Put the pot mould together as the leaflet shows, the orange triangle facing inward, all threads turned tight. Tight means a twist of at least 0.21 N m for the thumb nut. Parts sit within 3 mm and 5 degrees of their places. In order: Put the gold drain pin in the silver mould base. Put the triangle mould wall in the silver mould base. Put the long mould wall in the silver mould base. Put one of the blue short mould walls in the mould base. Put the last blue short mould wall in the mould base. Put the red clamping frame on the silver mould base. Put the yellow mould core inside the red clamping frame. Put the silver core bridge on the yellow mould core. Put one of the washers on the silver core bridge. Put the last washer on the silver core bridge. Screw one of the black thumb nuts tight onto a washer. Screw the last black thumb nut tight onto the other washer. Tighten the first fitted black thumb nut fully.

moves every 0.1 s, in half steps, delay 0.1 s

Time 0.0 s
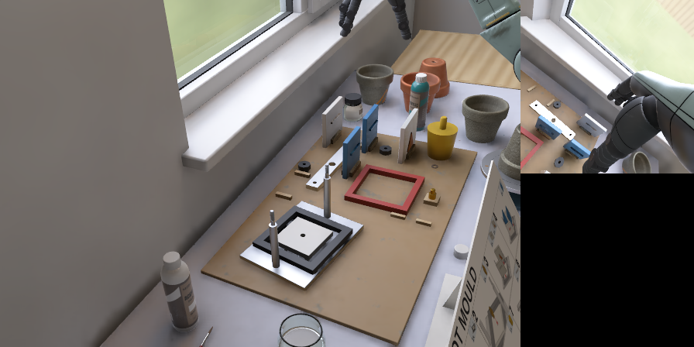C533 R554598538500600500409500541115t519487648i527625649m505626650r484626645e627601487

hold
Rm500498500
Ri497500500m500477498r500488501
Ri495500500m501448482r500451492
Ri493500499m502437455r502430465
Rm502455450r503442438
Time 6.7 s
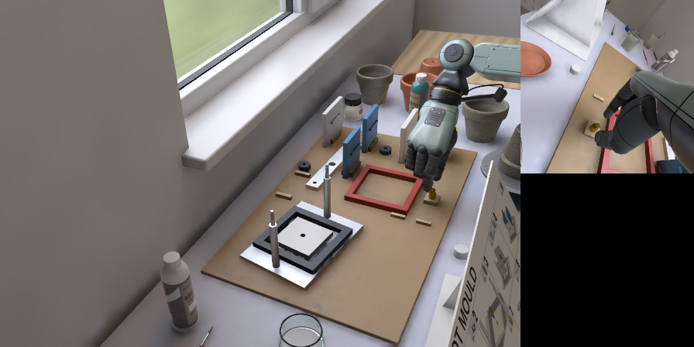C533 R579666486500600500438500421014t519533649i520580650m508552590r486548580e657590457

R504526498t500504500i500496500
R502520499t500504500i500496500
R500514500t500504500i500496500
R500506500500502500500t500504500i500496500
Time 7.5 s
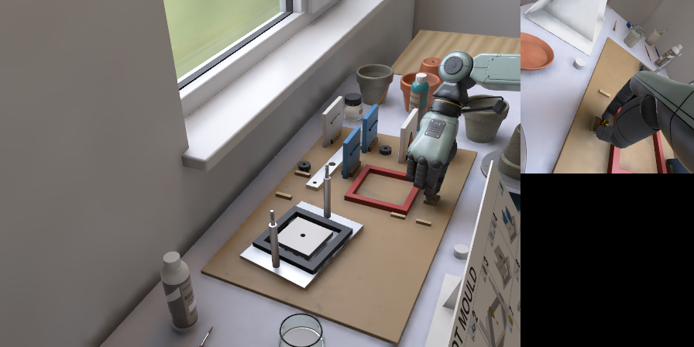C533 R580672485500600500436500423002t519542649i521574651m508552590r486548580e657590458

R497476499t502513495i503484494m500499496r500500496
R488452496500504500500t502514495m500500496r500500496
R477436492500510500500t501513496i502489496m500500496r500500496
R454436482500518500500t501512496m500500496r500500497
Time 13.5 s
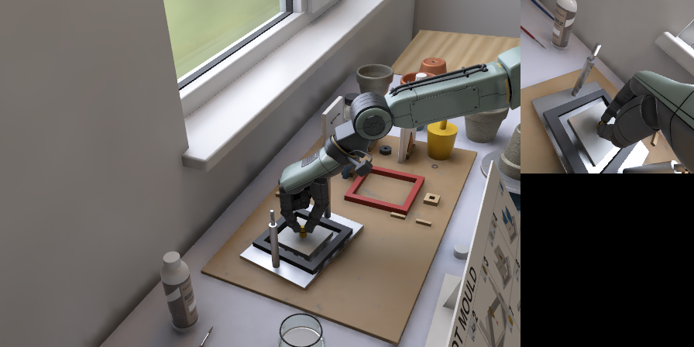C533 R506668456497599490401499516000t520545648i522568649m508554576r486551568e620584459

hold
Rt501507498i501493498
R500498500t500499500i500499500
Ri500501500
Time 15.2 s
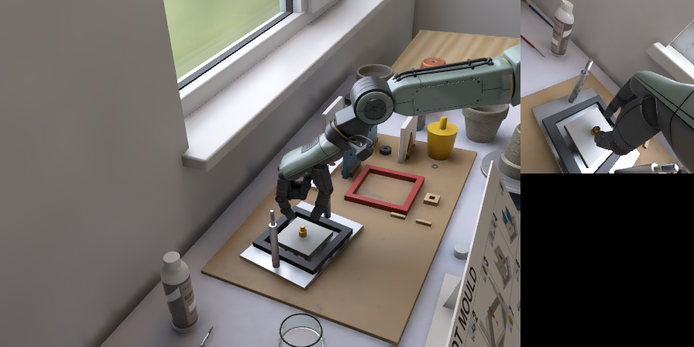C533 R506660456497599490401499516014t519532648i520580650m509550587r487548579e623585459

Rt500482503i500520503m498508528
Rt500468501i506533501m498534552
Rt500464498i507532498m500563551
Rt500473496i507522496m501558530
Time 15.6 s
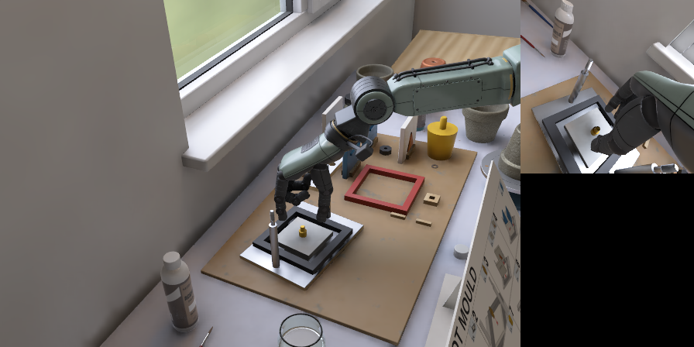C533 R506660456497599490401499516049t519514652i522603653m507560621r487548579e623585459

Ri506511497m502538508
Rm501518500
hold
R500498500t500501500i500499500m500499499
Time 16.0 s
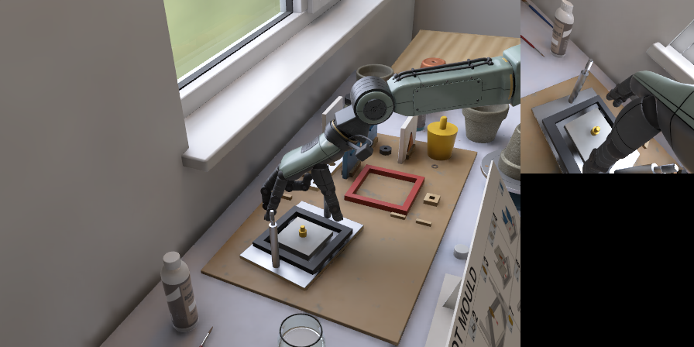C533 R506660456497599490401499516115t519487648i531624650m508624650r487548579e622585459

R501486502t500505501i500495500m500492499
R503470503t500508501i500493500m500489500
R511444511t500510501i500494499m500489501
R521426524502504499500t500510500i500495498m500490500
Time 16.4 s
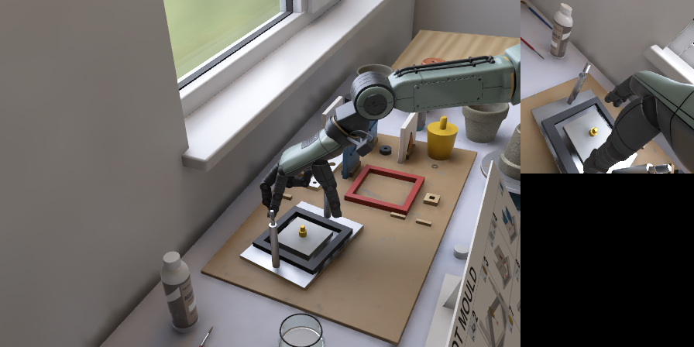C533 R507657457497599490401498516105t519492648i530616652m508617649r487548579e624585459

R539424542502506499500t500510500i500494499m500490500
R552430558502508499500t500510500i500492500m500490500
R564448571502510499500t500511500i500491500m500489500
R569464578503510497500t500511500i500490500m500489500
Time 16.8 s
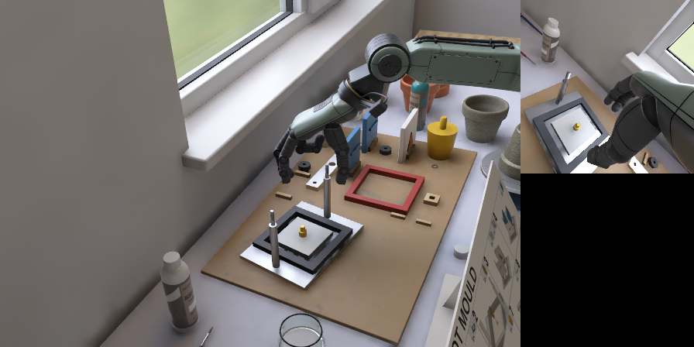C533 R514641465496600491402498520081t519505649i530608650m508604650r487548579e633588461

R573478582503510497500t500510500i500490500m500489500
R574486584504510498500t500510500i500489500m500489500
R574494584504510498500t500509500i500489500m500489500
R574500584504512498500t500509500i500489500m500495500
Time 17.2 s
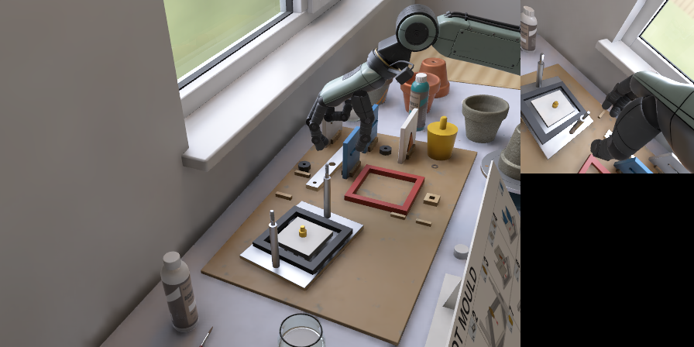C533 R530635483495600493404497527054t519518649i530594650m508589650r487548579e645590461

R576506583504512498500t500510500i500494500m500496500
R576510583505510496500t500503500i500495500
R576514583505510496500t500504500i500496500
R574516584506512498500t500502499i500498499m500498499
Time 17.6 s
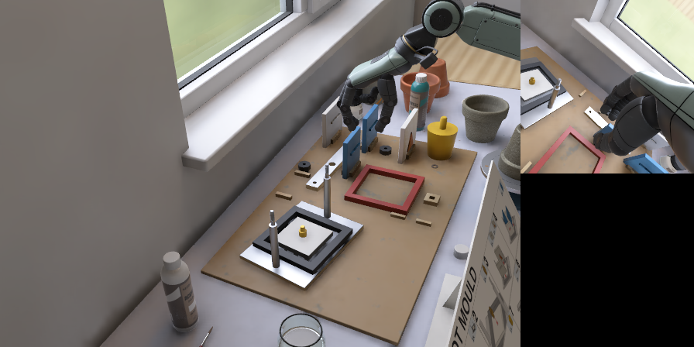C533 R546635501496600496406497535035t519529649i530584650m508582650r487548579e655590459

R574520584504512498500t501507499i500496499m500496499r500500498
R573522582504512498500t500501500i500499500m501500500r500500501
R573526582506512498500t500503500i500498500m500499500r500500499
R571528579505510496500t499498501i500501501m500502501r500500501
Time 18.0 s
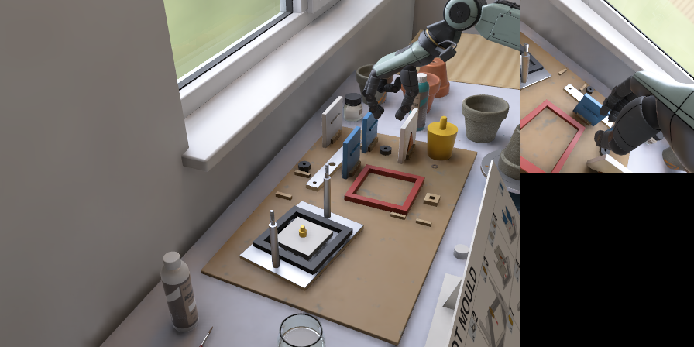C533 R562639519495600498410497543028t520533648i530580649m508579649r487548579e659590456

R564526571503510497500
R550524559504508498500t500498500m500501500
R534520540504506498500
R521514524
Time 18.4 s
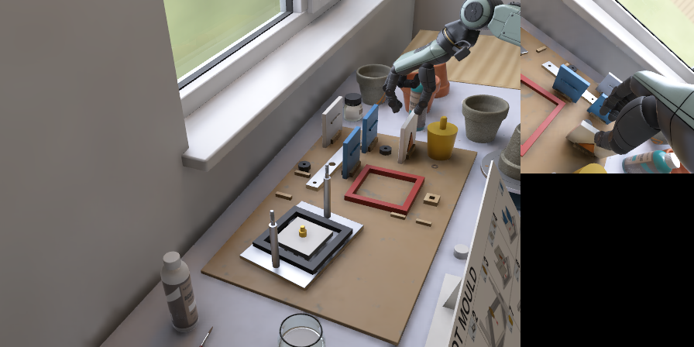C533 R577645535496600501413496549031t519531649i530581650m508581650r487548579e659590455

R510508509
hold
R500500500
hold
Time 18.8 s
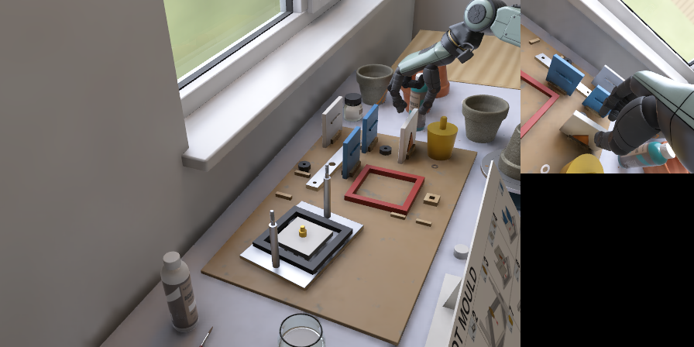C533 R579646537497600501413497550031t519531649i530581650m508581650r487548579e658590455

R500502500t500502500i500496499m500499500
R500510500t500505500i500493499m500495500
R500520500
R498524501t500504500i500496500m500495500
R500524500t500504500i500496500m500495500
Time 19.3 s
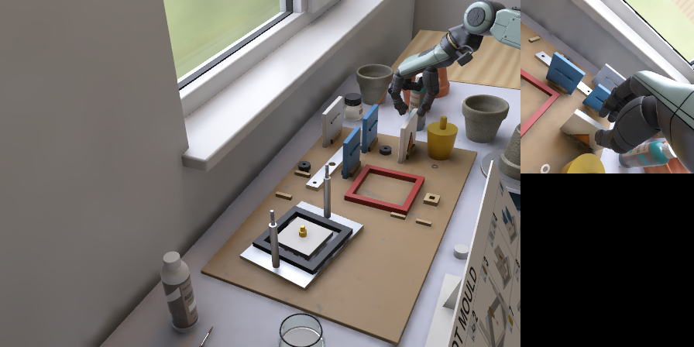C533 R579648537497600501413497550022t520535649i530575650m508577650r487548579e658590455

R500522500m500495500
R500520500t500504500i500496500m500495500
R500516500t500504500i500496500m500495500
R500512500t500504500i500496500m500496500
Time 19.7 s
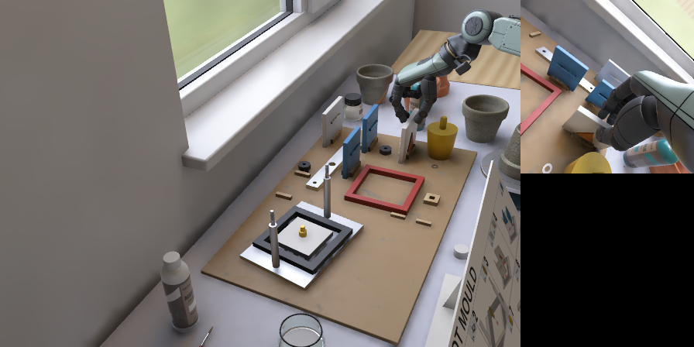C533 R579653538497600501413497550013t520539649i530571650m508571650r487548579e658590456

R500508500t499500500i500501500m500499500
Rt501511496i499496498m500496497r500500499
R502504499t502521492i498491496m499491495r500500496
R500504500t503524491i498489496m499489495
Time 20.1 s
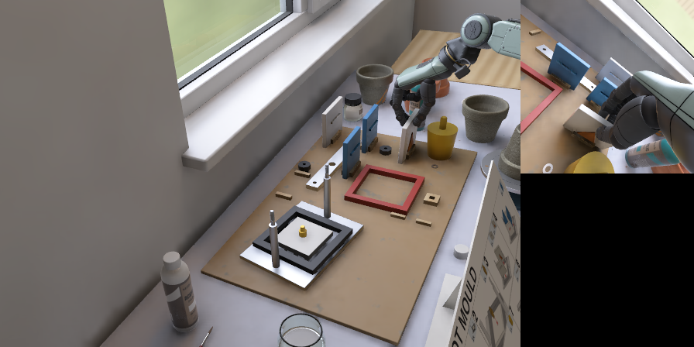C533 R579655538497600501413497550008t520542648i530569649m508569649r487548579e658590456

R500504500t503524491i498488496m499488495r500500496
R500506500t503524490m499488494r500500497
Rr500500497
Rt503524491m499489495r500501497
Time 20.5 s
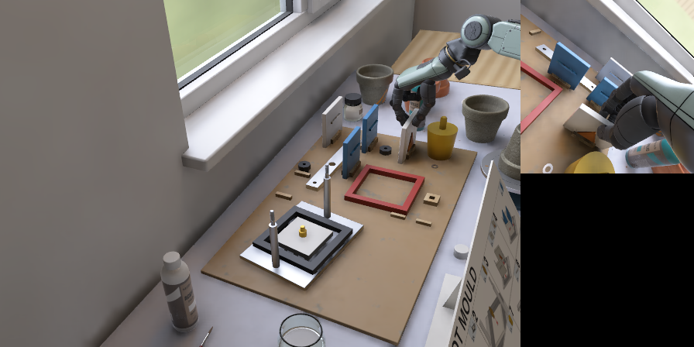C533 R578655538497600502413496550006t519543648i530568649m508568649r487548574e658590456

R502494499t503523492m500489495r500501497
R501478497
R494450496t503522492i499489496m500490495r500501497
R486426488t503521492i499490496
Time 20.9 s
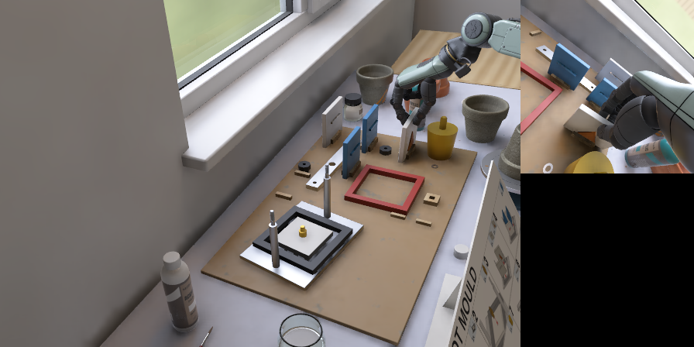C533 R579653537497600502413497550006t519543648i530568650m508568649r487549571e658590455

R470416474502502499500t502519493i498491496m499491496r500501498
R455420458r500502499
R439432447501504497500t502518494i498491497
R431444442501504497500
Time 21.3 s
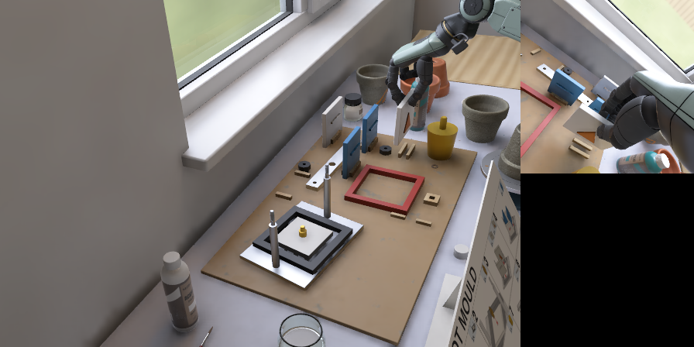C533 R573637532497600503414496551007t520543648i530569649m508568649r486551568e659590455

R426456435502504499500t502519493i499490496
R426464431502504499500
R423472430502502499500
R422478431502502499500
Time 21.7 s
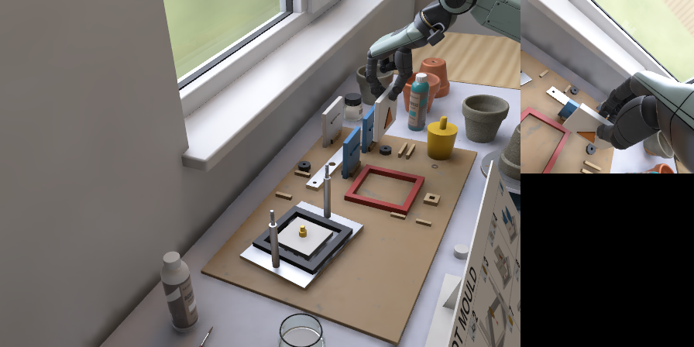C533 R555626516500600505416497554007t520543648i531568649m508568649r486552568e654590459

R422484431502504499500
R423490428502504499500
R421494429502504499500
R421498429
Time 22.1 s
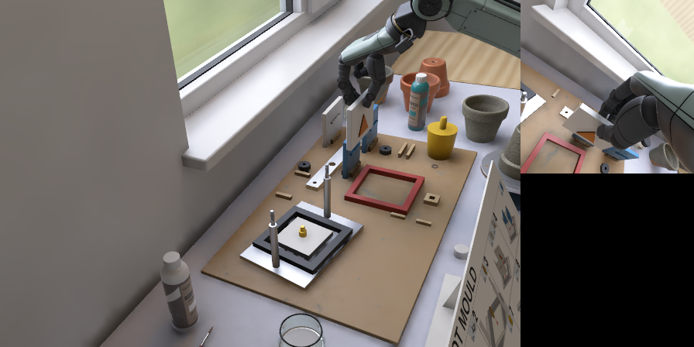C533 R540623503501600507417497556007t520543648i531568649m508568649r486552568e646590461

R423504428500502500500
R423508430502504499500
R423512430502504499500
R423518430502504499500
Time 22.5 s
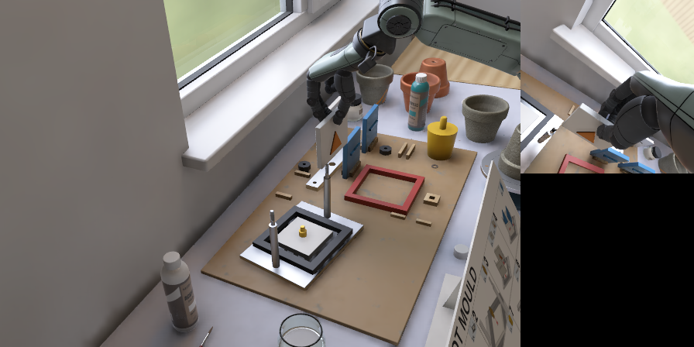C533 R522624487503600509419497559007t520543648i531568649m508568649r486552568e631587460

R424526432502504499500
R427534433502502499500
R434544441502502499500
R442550448
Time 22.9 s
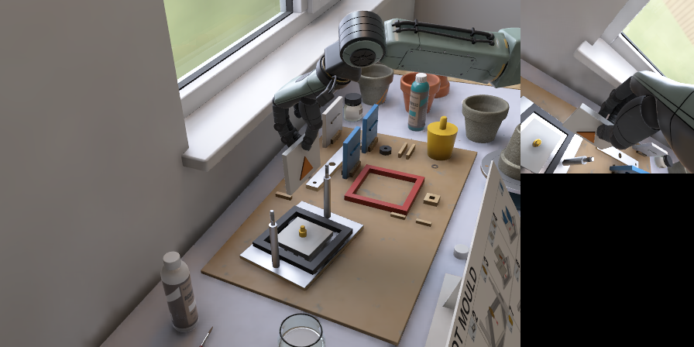C533 R505630472505599511421497561007t520543648i531568649m508568649r486552568e615582456

R457556459500502500500
R471558473
R486546486
R495530498
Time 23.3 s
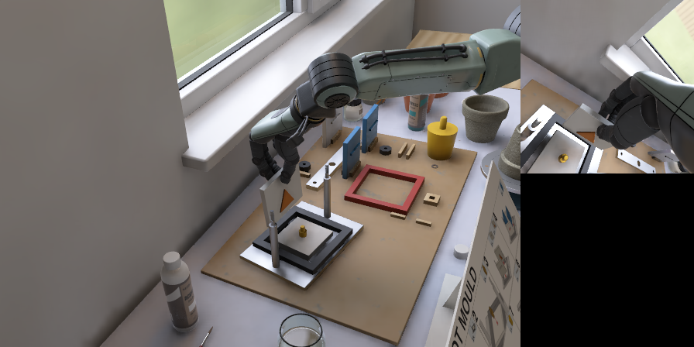C533 R495642463506599512422498563007t520543648i531568649m508568649r486552568e603575452

R501516502
hold
hold
hold
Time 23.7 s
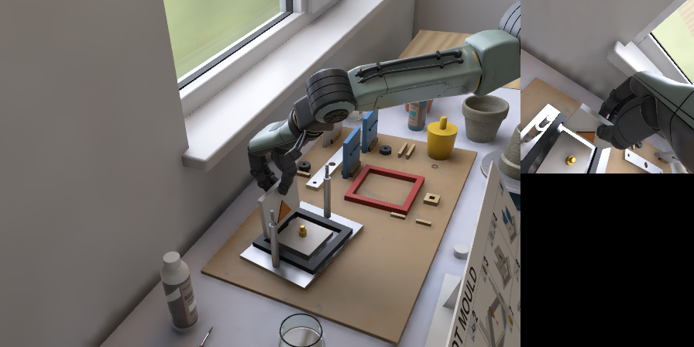C533 R495647463505599511422497562007t520543648i531568649m508568649r486552568e602574451

R500502500501500497500
R497504499
R497508499501500497500
R500510500
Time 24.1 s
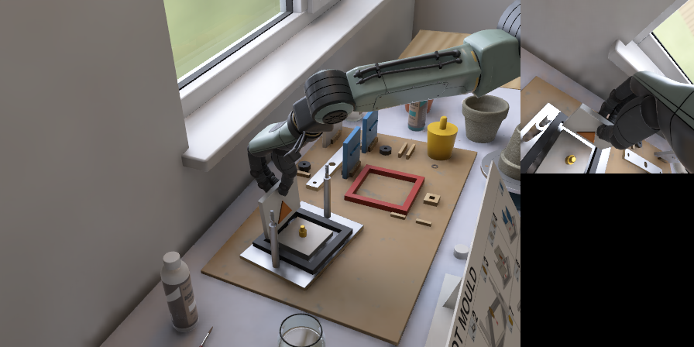C533 R494648462507599512422498562007t520543648i531568649m508568649r486552568e600573451

R500510500496500502500
R500510500493500505500
R503512503492500508500
R506512508490500508500
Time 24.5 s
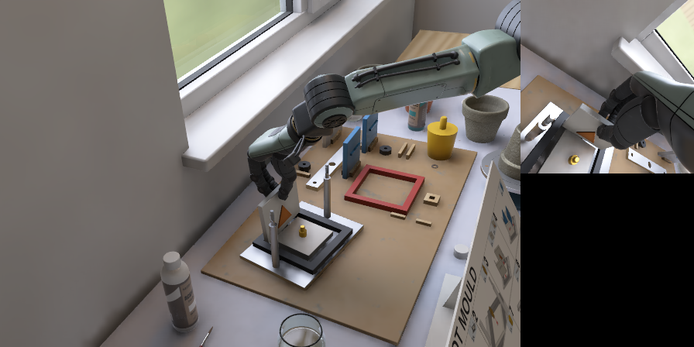C533 R494650462505599509422498562007t520543648i531568649m508568649r486552568e602574452

R509510511490500508500
R508506510492500508500
R507506506495500504500
R502504504
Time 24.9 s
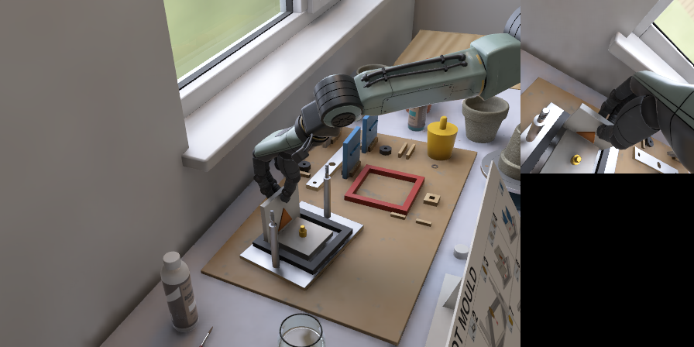C533 R496652464500600503422498563007t520543648i531568649m508569649r486552568e606577454

hold
hold
Rt502515495i498492497m499492496
R502502499t501505499i499497499m500497499
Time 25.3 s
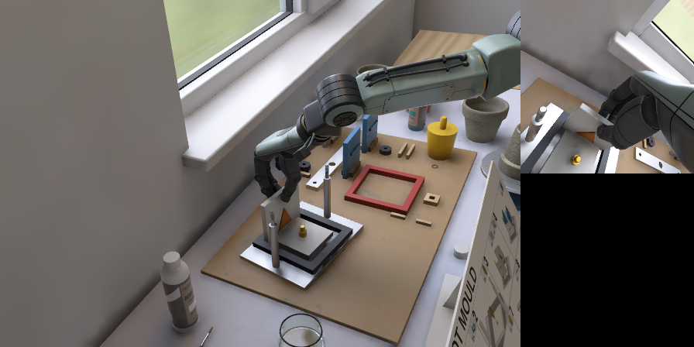C533 R496653464499600502422498562007t520543648i531568649m508569649r486552568e606577454

R502500499t500499500i500501500m500501500
R502498499
R500488500i500501500m500501500
R500476500t500500499i500501500m500501500
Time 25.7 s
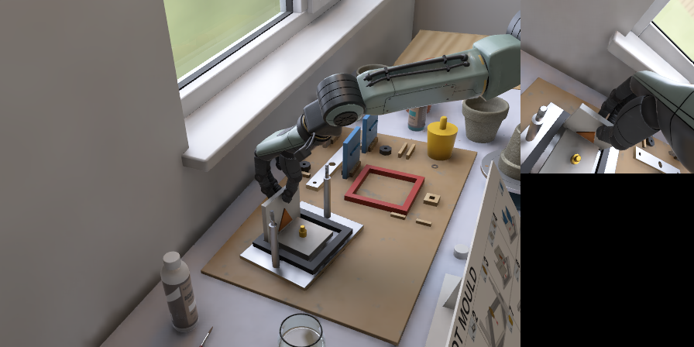C533 R496652464500600502422498563010t520541648i531570649m508570650r486552568e607577454

R501464502t500498500i500503500m500503500
R502462506t500493500i500507500m500508500r500498503
R507472521t500491501i500509501m500510500r500497507
R514484540r500497508
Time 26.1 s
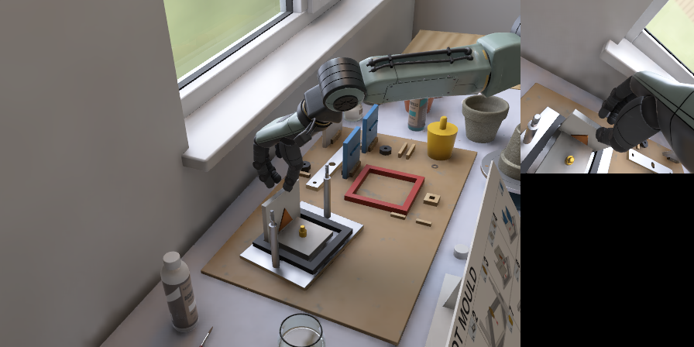C533 R497644466499600503422498563024t520535648i531577650m508578650r487550571e609579455

R525492565500498500500i500504500r500499507
R533496584500496500500r500500505
R536496593500496500500t500499500r500500503
R538496597500496500500
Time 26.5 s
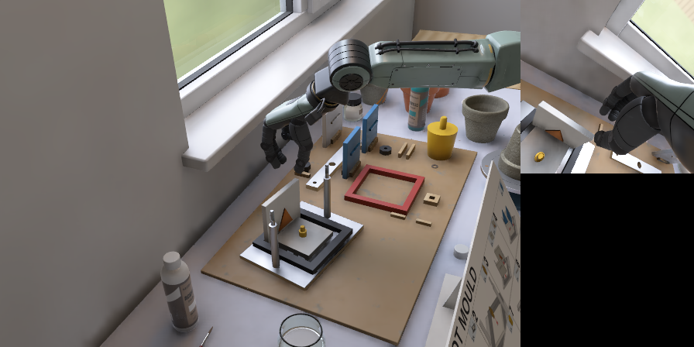C533 R502643480499600502421498561030t520532649i531581650m508581650r487549578e614581459

R538500597500496500500
R535500596501496502500
R535502596501496502500
R538500597500496500500
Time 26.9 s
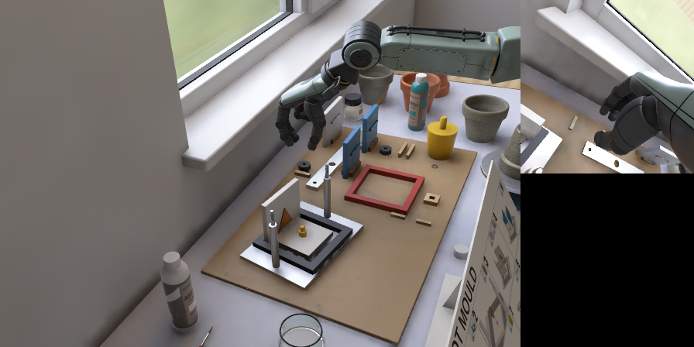C533 R510643502498600502419497558031t520531649i531581650m508581650r487549579e622584466

R538502597500496500500
R538502597500496500500
R538504597502496499500
R536502598503496501500
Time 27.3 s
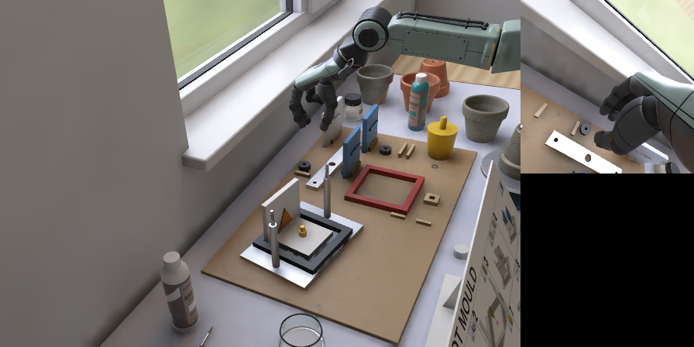C533 R519643523498600501417498555031t520531649i531581650m508581650r487549579e625585472

R535504596
R537504595500498500500
R537504595500496500500
R536506593501496502500
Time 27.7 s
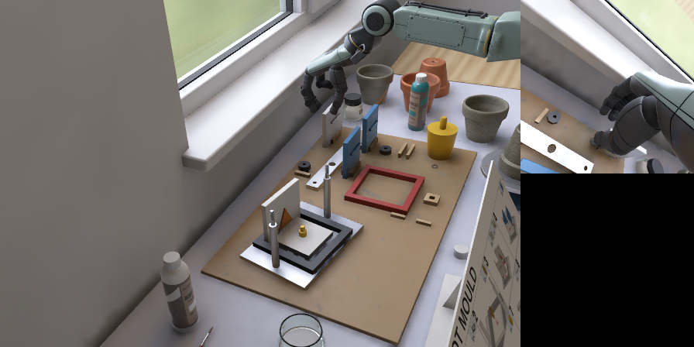C533 R527644544498600501415497553031t520531649i531581650m508581650r487549579e626583479

R531508580
R524506564502498499500
R518506543
R511504526
